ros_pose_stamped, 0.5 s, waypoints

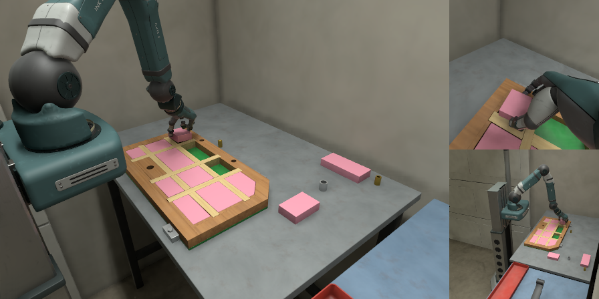R 478 239 59, -8 40 -91, 99 -10 -13, 36, tips 14 11 125, 16 80 126, 7 44 67. Base. Camera -65 -625 524, 58 66 -48, 74 -67 -5
pose: {position: {x: 0.4777, y: 0.2388, z: 0.0587}, orientation: {x: -0.736, y: -0.645, z: -0.103, w: 0.180}}
gripper: {position: 0.0362}
thumb: {thumb_x: 0.0139, thumb_y: 0.0109, thumb_z: 0.1246}
index: {index_x: 0.0163, index_y: 0.0804, index_z: 0.1258}
middle: {middle_x: 0.0066, middle_y: 0.0437, middle_z: 0.0667}
base: {forward: 0.0000, left: 0.0000, turn_left: 0.000}

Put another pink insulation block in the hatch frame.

pose: {position: {x: 0.4792, y: 0.2465, z: 0.0534}, orientation: {x: -0.735, y: -0.645, z: -0.107, w: 0.183}}
gripper: {position: 0.0214}
thumb: {thumb_x: 0.0159, thumb_y: 0.0169, thumb_z: 0.1236}
index: {index_x: 0.0153, index_y: 0.0754, index_z: 0.1248}
middle: {middle_x: 0.0066, middle_y: 0.0437, middle_z: 0.0674}
